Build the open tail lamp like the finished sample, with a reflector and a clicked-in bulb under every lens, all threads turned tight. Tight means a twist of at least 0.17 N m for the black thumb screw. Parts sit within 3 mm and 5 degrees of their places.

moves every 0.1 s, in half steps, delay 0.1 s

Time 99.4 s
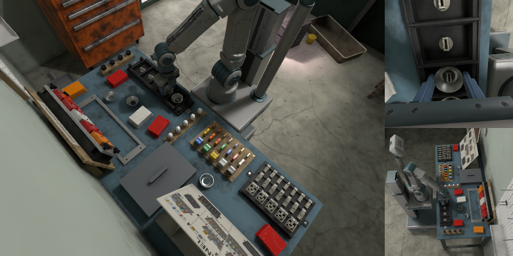C563 R482710408500600500569500572053e550601433

R500500500500500500510
R500500500500500500507
hold
hold
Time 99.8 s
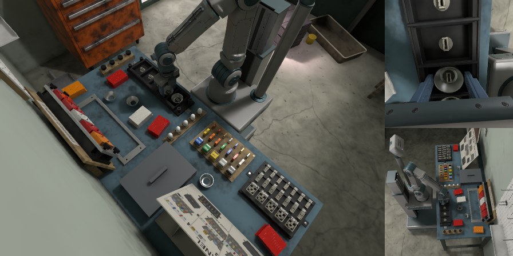C563 R482710408500600500569500572060e550601433

R500484500
R500458500
R502430490500504500500
R509414474500512500500
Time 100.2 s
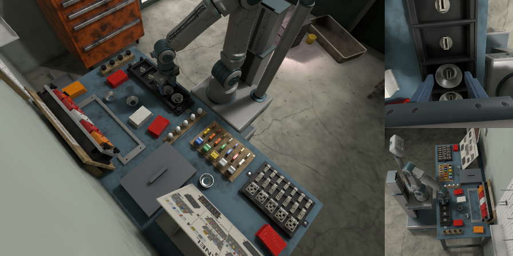C563 R482705408500600500569500572060e552601434

R523426444500522500500
R537456414500532500500
R546486390502540499500
R550498382502544499500
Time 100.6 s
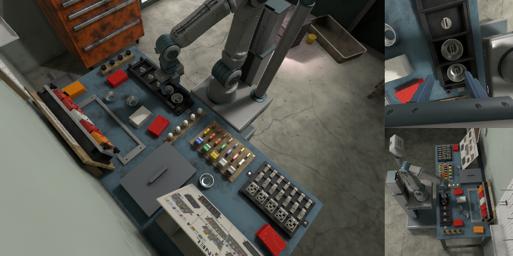C563 R488692395499600500581501559060e558601438

R550502382500548500500
R551502384498552501500
R551502384498554501500
R550502382497556500500
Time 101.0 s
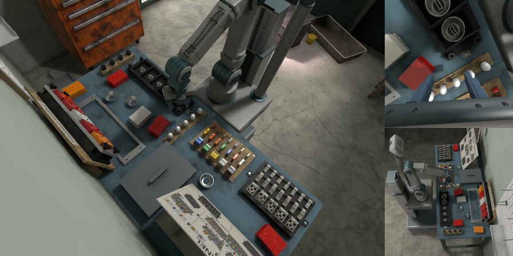C563 R498692371499600501596501528060e554601432

R550502382499556498500
R550502382499558498500
R551502381498556501500
R550502382498556501500
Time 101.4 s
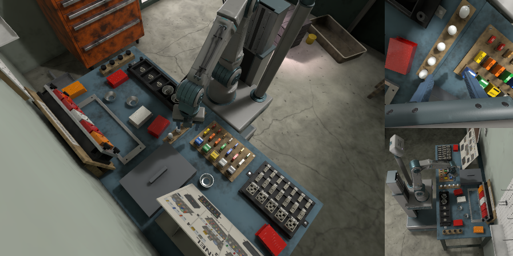C563 R509693347500600501599500488060e546601422

R550502382497554500500
R550502382497552500500
R550504382498548501500
R550506382500544500500
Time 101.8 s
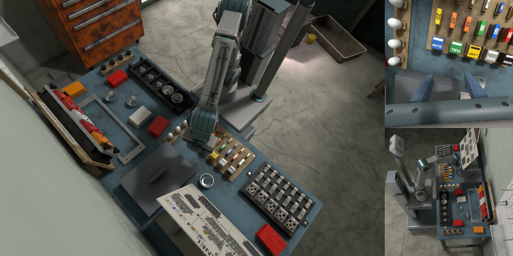C563 R519693324500600500588500453060e539605407

R543522396499538498500
R533548422497530500500
R520568452498520501500
R509570479
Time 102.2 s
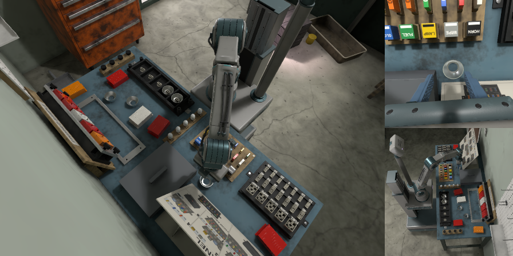C563 R528699304500600501574500433060e535612389

R499552496
R498526501
R498506501
hold
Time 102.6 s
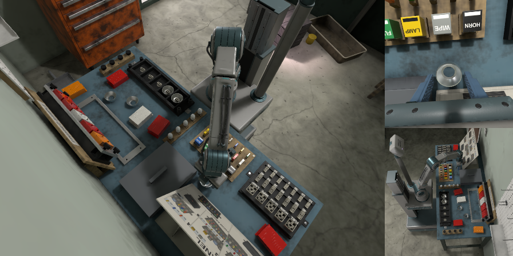C563 R528708303500600501572501431060e534615383

hold
hold
R500514500499500498506
R500526500
R500528500
